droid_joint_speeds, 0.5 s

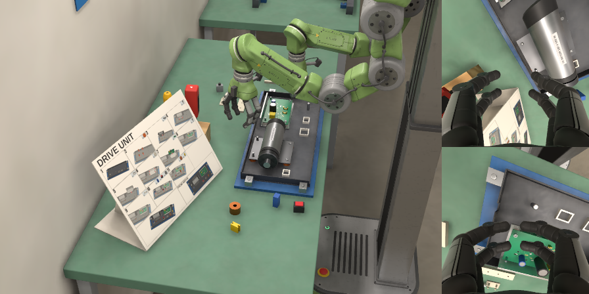R joints -17 -39 48 98 124 142 32, 320 -126 67, -3 -2 -100, -34 94 0, 14, tips 19 -15 131, 18 15 131, -18 15 130, -18 -15 131. L joints -3 -13 53 80 105 164 75, 470 182 150, 3 1 -100, -84 54 -2, 51, tips 18 34 147, 18 -33 146, -18 -33 147, -18 33 146. Torso joints 815. Base. Camera 201 1750 1246, 17 -78 -61, -98 -20 -2

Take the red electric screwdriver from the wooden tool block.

[0.00, -0.03, 0.07, 0.00, -0.06, 0.08, -0.06, 0.88, 0.000, 0.000, 0.000, 0.000, 0.000, 0.000, 0.000, 0.000, 0.000, 0.000, 0.000, 0.000, -0.11, 0.47, 0.39, -0.81, 0.07, -0.07, -0.89, 0.57, 0.000, 0.000, 0.000, 0.000, 0.000, 0.000, 0.000, 0.000, 0.000, 0.000, 0.000, 0.000, 0.000, 0.000, 0.000, 0.000]
